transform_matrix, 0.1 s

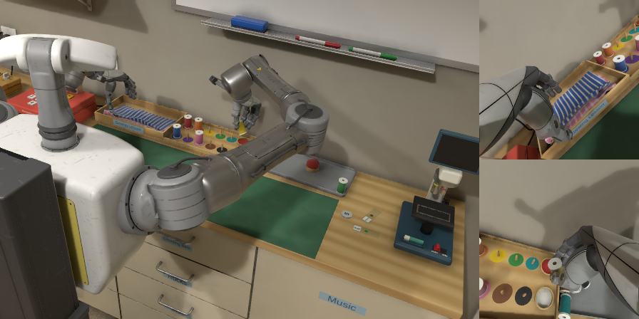R 755 -83 108, -1 15 -99, 96 -27 -5, 21, tips 16 33 134, 25 70 135, 7 70 135, -11 66 131. L 672 339 118, 13 -3 -99, -96 23 -14, 77, tips 11 -4 134, 25 -97 135, 6 -98 135, -12 -98 131. Base. Camera -465 -562 851, 77 30 -56, 40 -91 7
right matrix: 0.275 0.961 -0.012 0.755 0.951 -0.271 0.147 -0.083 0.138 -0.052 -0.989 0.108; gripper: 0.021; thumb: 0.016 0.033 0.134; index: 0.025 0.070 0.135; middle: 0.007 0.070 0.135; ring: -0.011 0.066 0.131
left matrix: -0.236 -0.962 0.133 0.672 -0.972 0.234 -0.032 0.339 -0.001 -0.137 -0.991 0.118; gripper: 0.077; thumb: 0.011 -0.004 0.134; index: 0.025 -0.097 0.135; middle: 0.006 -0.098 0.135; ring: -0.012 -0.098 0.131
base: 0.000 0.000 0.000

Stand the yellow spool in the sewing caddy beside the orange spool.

right matrix: 0.252 0.967 0.016 0.760 0.932 -0.248 0.264 -0.061 0.260 -0.051 -0.964 0.107; gripper: 0.006; thumb: 0.017 0.046 0.131; index: 0.024 0.063 0.133; middle: 0.006 0.066 0.134; ring: -0.011 0.066 0.132
left thumb: 0.011 -0.005 0.133; ring: -0.011 -0.098 0.131
